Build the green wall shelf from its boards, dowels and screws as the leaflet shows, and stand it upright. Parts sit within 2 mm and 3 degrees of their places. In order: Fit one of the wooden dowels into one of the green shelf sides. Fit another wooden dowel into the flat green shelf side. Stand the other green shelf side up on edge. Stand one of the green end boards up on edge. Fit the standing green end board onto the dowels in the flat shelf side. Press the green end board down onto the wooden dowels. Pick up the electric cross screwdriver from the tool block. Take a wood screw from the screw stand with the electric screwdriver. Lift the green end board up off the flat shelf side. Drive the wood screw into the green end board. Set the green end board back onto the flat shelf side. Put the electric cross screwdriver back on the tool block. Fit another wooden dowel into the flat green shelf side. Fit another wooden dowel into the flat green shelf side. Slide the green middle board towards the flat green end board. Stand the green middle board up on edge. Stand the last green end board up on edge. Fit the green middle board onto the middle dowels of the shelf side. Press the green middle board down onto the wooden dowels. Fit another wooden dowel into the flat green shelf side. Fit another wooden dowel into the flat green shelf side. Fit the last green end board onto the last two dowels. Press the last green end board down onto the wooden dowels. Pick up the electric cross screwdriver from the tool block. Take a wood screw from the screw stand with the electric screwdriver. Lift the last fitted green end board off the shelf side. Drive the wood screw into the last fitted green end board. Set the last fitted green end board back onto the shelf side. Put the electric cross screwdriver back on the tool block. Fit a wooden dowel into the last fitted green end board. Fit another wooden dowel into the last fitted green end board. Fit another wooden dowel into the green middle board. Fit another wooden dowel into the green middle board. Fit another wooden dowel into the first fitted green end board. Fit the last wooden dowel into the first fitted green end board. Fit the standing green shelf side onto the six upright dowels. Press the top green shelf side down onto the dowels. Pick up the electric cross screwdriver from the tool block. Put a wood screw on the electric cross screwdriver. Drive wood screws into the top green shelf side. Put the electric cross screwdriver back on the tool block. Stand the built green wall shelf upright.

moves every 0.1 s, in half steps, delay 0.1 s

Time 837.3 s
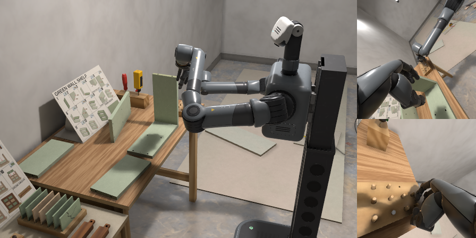C529 R523764775500600500459500591005t517531607i525562609m506544575r487540567e620717727 L506689681475597508472500404044t516483624i526423624m506423624r485423621e514679574

Rt500503500i500496500
Rt500502500i500496500
Rt500502500i500496500
Rt500503500i500495500
Rt500499500i500499500
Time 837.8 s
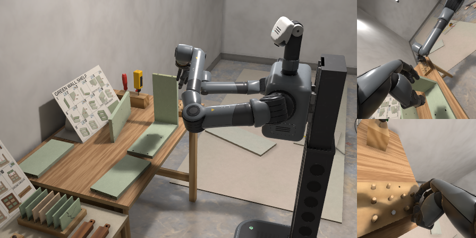C529 R523764775500600500459500591000t517535608i525556609m506544575r487540567e620717728 L506689681475597508472500404044t516483624i526423624m506423624r485423621e514679574

Rt501503498i500498498m500500499r500500499
Rt501506496i499495496m500500497r500500497
Rt501509495i499493495
Rt501507497m500500497r500500497
Rt502508497i500493497m500500497r500500497
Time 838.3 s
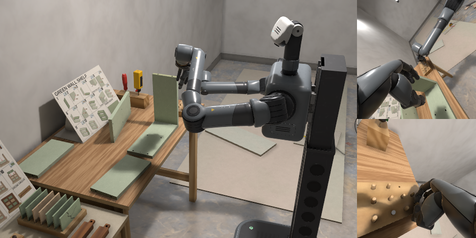C529 R523764775500600500459500591000t517536606i525555608m506544572r487540564e620717728 L506689681475597508472500404044t516483624i526423624m506423624r485423621e514679574

Rm500500497r500500497
Rm500500497r500500497
Ri499492496m500500497r500500497
hold
Rt502509496m500500497r500501497
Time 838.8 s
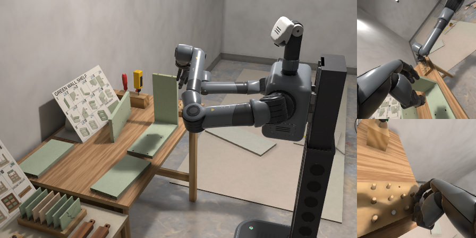C529 R523764775500600500459500591000t517536607i525555608m506544567r487540560e620717727 L506689681475597508472500404044t516483624i526423624m506423624r485423621e514679574

hold
hold
Rm500501498r500501499
hold
hold
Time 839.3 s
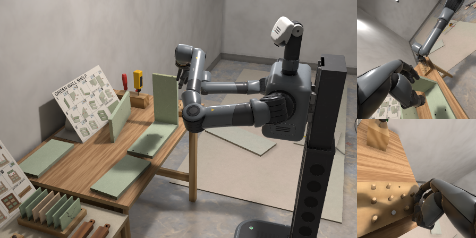C529 R523764775500600500459500591000t516537607i525555609m506545564r487542557e620717727 L506689681475597508472500404044t516483624i526423624m506423624r485423621e514679574

hold
hold
hold
hold
R500492500t503511495i499490494r500501500 L500478500
